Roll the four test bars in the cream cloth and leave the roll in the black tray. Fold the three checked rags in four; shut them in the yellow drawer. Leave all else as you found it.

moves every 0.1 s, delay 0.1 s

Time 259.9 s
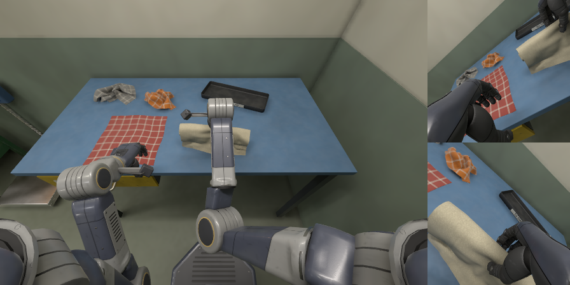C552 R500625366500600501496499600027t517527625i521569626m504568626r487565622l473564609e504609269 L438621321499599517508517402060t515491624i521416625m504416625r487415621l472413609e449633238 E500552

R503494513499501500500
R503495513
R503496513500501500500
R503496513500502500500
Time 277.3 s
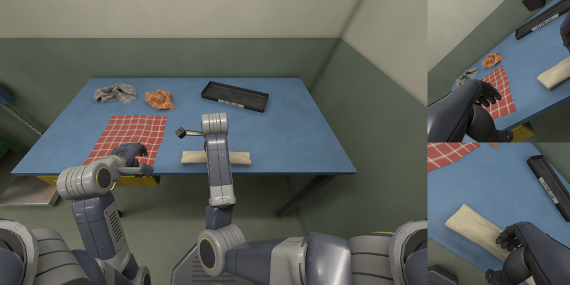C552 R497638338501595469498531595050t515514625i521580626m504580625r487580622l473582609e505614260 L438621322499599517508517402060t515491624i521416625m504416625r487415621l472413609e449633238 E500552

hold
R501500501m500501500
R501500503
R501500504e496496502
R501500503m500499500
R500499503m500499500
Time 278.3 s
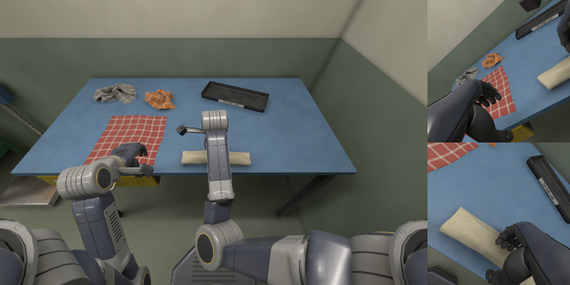C552 R497638341501595469498531595050t515514625i521579626m504580625r487580622l473582609e504612262 L438621322499599517508517402060t515491624i521416625m504416625r487415621l472413609e449633238 E500552

R501494499r500501500
R501489499t500499500i500501500m500501500l500501500
R501490500
R501493500501500500500t500496500i500504500m500503500r500503500l500504500
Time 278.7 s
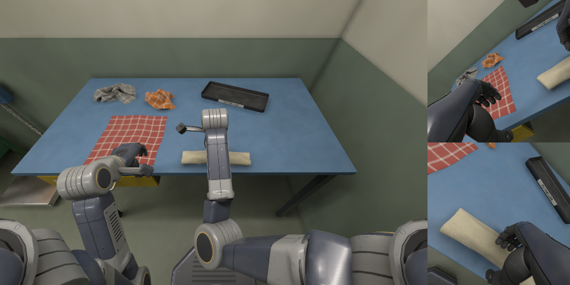C552 R498635341501595469498531595050t515514625i521579626m504580625r487580622l473582609e504611263 L438621322499599517508517402060t515491624i521416625m504416625r487415621l472413609e449633238 E500552

R502496500505500501500i500503500m500503500l500503500
R502498500508500501500t500496500i500503500m500503500r500503500l500503500
R503499501510500500500t500496500i500503500m500504500r500504500l500503500
R504499503510500500500i500504500m500504500r500504500l500503500
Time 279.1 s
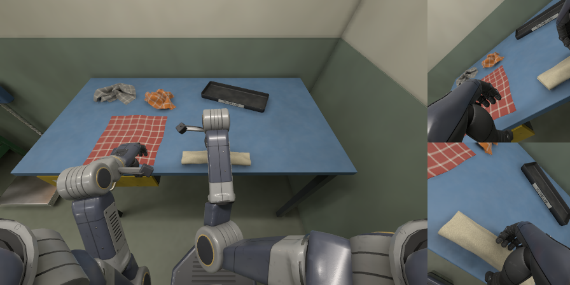C552 R498634342500597475498525597057t515511625i521583626m504583625r487583622l473586609e504613261 L438621321499599517508517402060t515491624i521416625m504416625r487415621l472413609e449633238 E500552

R504499504510500500500t500496500i500505500m500505500r500505500l500503499
R504500506510500500500t500496500i500504500m500504500r500504500l500503499
R505500507511500500500t500495500i500505500m500504500r500505500l500504499
R506500507510500501500i500503500m500503500r500503500
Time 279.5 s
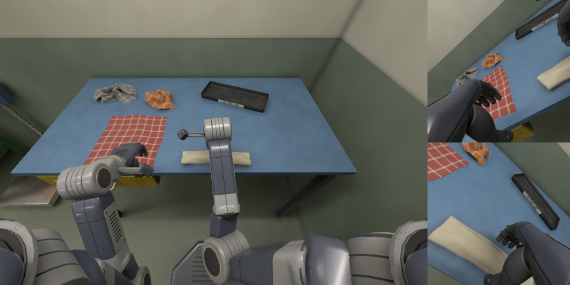C552 R499634345501600491498510600067t515506625i521588626m504588625r487589622l473589609e509617256 L438621322499599517508517402060t515491624i521416625m504416625r487415621l472413609e449633238 E500552

R504500503506500501500
hold
R500499499
hold
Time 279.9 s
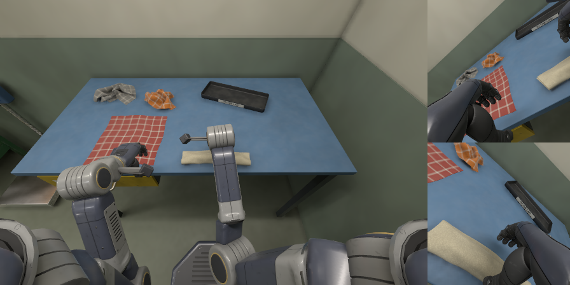C552 R500634347500600500498500600073t515503625i521591626m504591625r487592622l473593608e512620254 L438621322499599517508517402060t515491624i521416625m504416625r487415621l472413609e449633238 E500552

R501501499t500499500i500501500m500501500r500501500
R502505497
R502509496t500498500i500501500m500501500r500501500l500501500
R502511495501500500500m500501500
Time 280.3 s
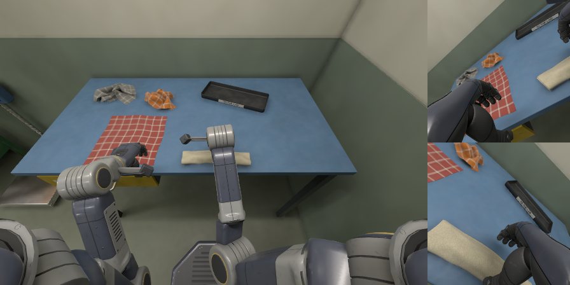C552 R501635347500600500498500600075t515502625i521592626m504592625r487592622l472593608e513621254 L438621322499599517508517402060t515491624i521416625m504416625r487415621l472413609e449633238 E500552

R501511495501501500500i500501500m500501500r500501500l500501500
R501510496m500501500
R501510497i500501500
R501509498501500500500e503503495
